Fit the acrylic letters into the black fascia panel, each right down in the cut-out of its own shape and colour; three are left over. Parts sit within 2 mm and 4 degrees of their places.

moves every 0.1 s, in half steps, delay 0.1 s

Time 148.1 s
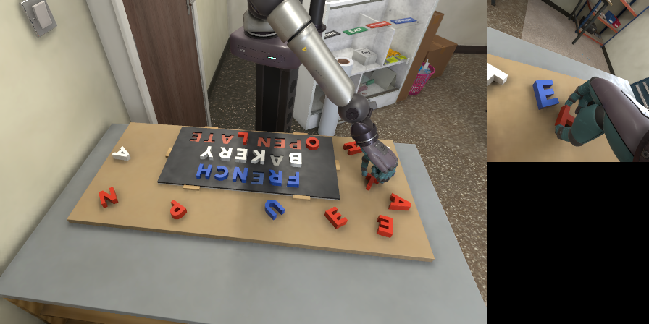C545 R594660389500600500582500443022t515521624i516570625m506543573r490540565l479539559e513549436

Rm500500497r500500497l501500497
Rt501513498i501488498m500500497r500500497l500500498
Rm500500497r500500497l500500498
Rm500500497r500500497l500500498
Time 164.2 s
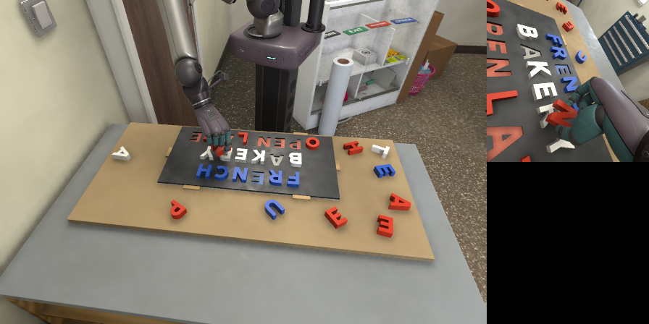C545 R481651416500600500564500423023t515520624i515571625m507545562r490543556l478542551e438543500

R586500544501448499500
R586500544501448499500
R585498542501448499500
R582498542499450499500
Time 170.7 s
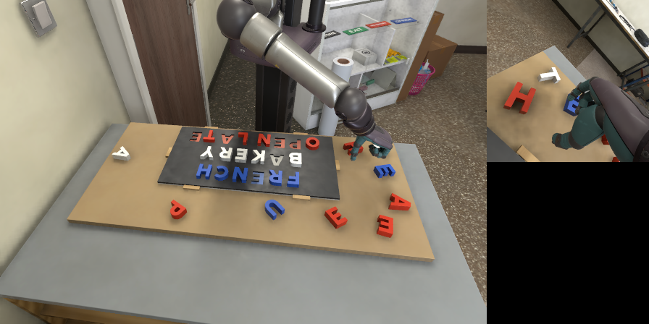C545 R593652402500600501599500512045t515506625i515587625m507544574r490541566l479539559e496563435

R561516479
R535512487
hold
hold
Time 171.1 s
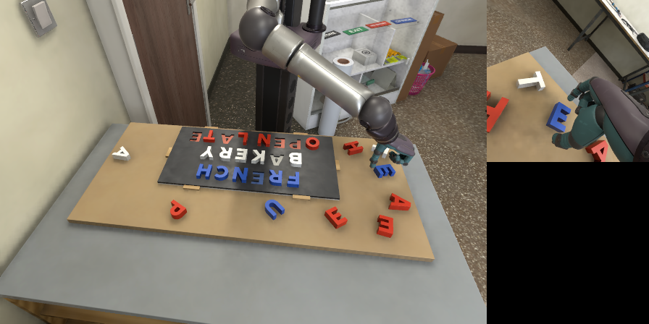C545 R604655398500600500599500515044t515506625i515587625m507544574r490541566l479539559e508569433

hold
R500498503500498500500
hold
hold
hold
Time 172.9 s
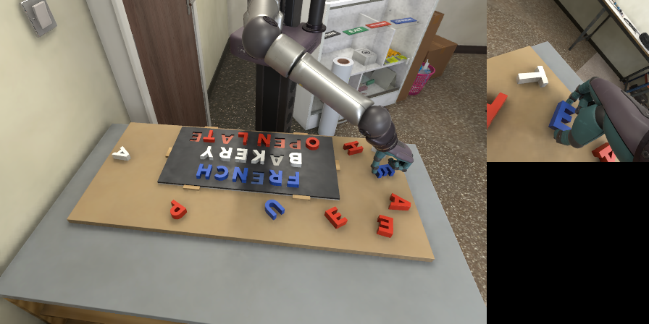C545 R605660397500600500599500516031t514513625i515574625m507544573r490541565l479539559e509574432

Rt501514498i501487498m500500497r500500497l501501497
Rm500500497r500500497
Rm500500497r500500497l500500498
hold
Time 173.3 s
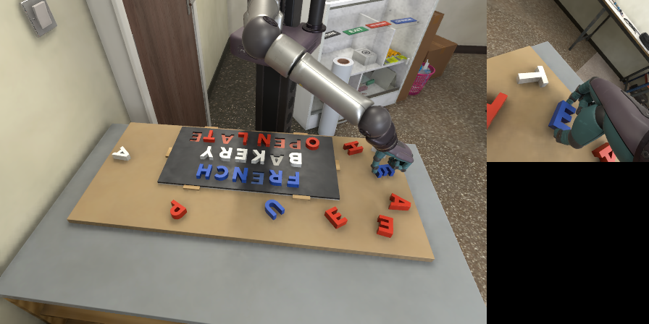C545 R605660397500600500599500516030t515514624i515574625m507544569r490541561l479540555e509574432

Rm500500497r500500497l500500498
R497496503
Rt500513499m500500497r500501497l500501498
hold
R500498503
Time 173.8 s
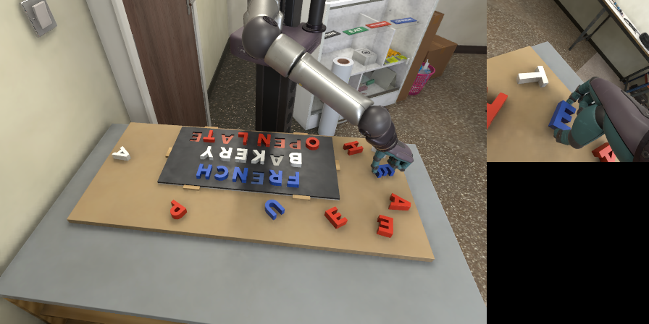C545 R605660397500600500599500516030t515514624i515574625m507544565r490541558l479540552e509574432

Rm500501499r499501499l500501499
hold
R500486503
R500464503
R492448503500504500500
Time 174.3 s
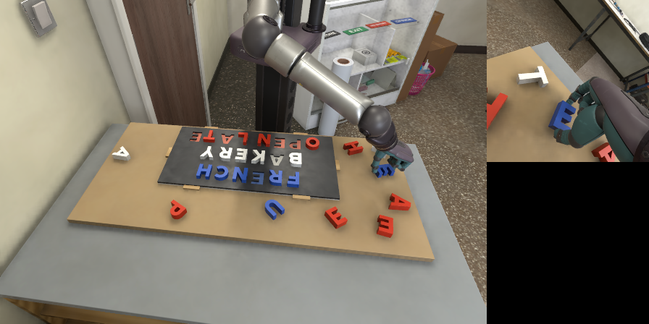C545 R605659397500600500599500516031t515513624i515573625m507545563r490542556l478542551e509573432

R479448501500512500500
R458458500500524500500
R436472499500534500500
R418482497500544500500
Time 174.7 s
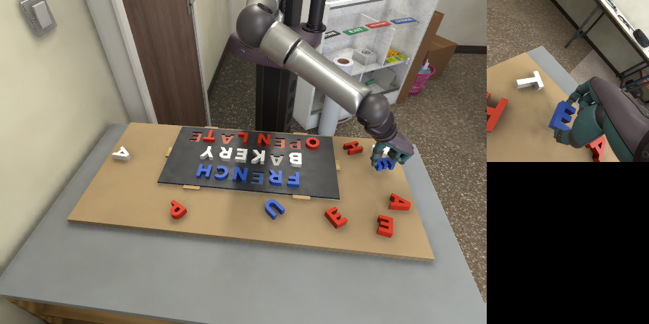C545 R601652397500600500600500509031t515514624i515573625m507545563r490542556l478542551e506567433

R411488499500548500500
R407494497500550500500
R408498499500550500500
R408498496500550500500
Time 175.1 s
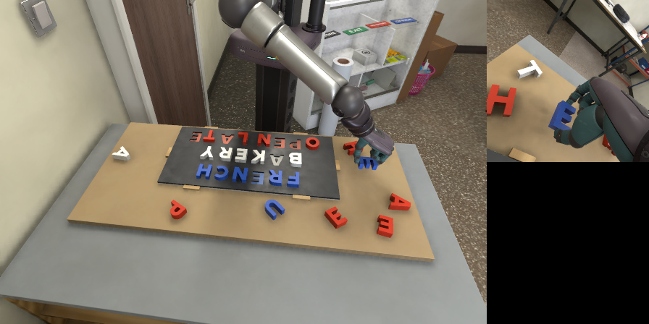C545 R588651396500600500599500483031t515514624i515573625m507545563r490542556l478542551e496556437

R408498496500550500500
R407498497499550501500
R407498497499550501500
R407498497499550501500
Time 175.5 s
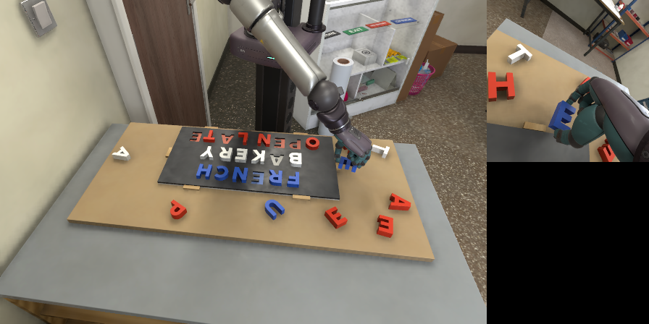C545 R572651395500600500589500454031t515514624i515573625m507545563r490542556l478542551e491541444

R408498496500550500500
R409498497500550500500
R408498496500550500500
R407496497499550501500
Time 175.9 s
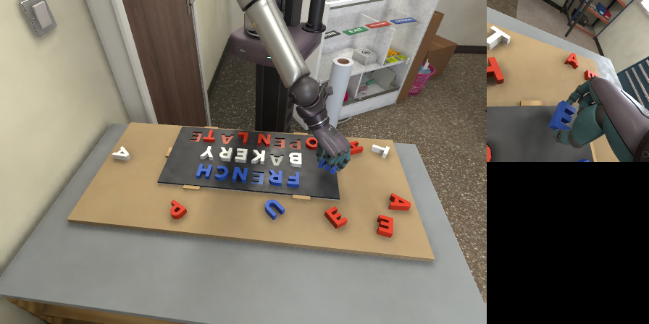C545 R557651394500600500573500432031t515514624i515573625m507545563r490542556l478542551e494530449

R407496497499550501500
R407496497499550501500
R408498496500550500500
R408498496500550500500
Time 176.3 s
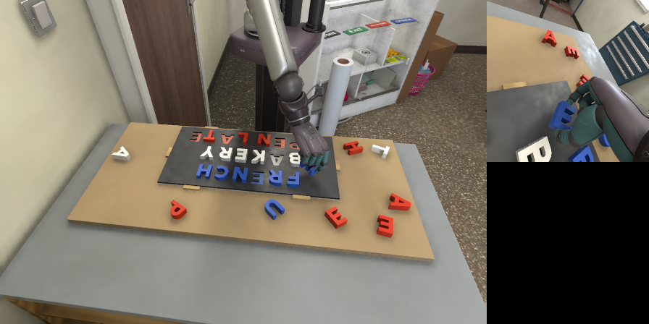C545 R543651394500600500552500414031t515514624i515573625m507545563r490542556l478542551e500523452

R408498496500550500500
R408498499499550501500
R407496497499550501500
R409498497501550501500
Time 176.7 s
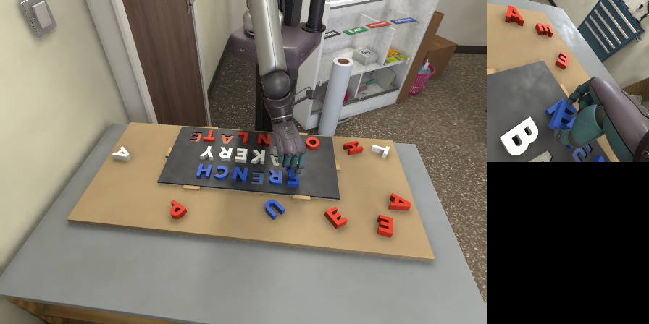C545 R530651393501600500530500405031t515514624i515573625m507545563r490542556l478542551e503520454

R412498497501548501500
R421498497500544500500
R429500497499538501500
R442506499499532501500
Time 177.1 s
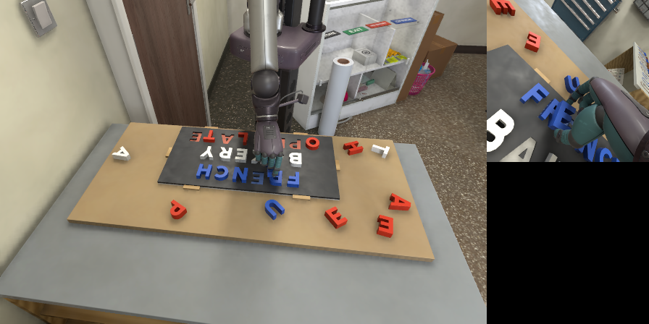C545 R517651392501600500505500400031t515514624i515573625m507545563r490542556l478542551e508518455

R452512500499526501500
R463518500500520500500
R472522500500514500500
R482522501500510500500
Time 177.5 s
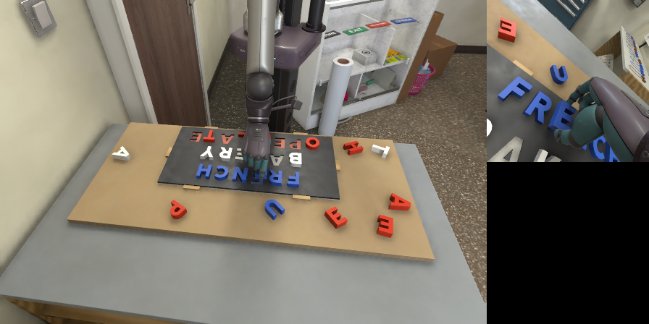C545 R509653391500600500490500400031t515514624i515573625m507545563r490542556l478542551e510520454

R489520503
R494514503
hold
hold
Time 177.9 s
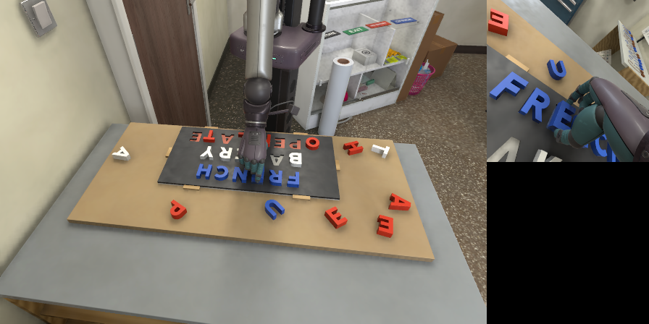C545 R508656391500600500487500401031t515514624i515573625m507545563r490542556l478542551e511522451

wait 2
R499502504500502500500
R499506504
R499510504
R500510503
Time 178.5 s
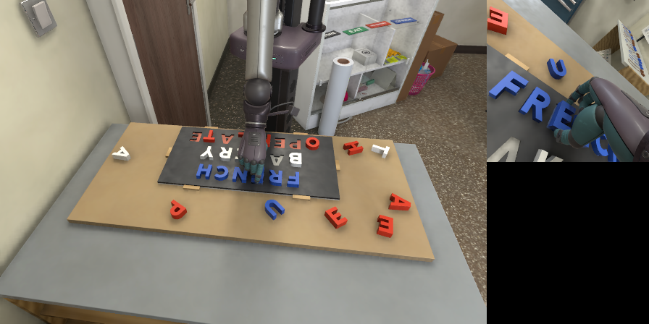C545 R507657391500600500486500401031t515514624i515573625m507545563r490542556l478542551e511523451

R499510501
R500510500
hold
hold
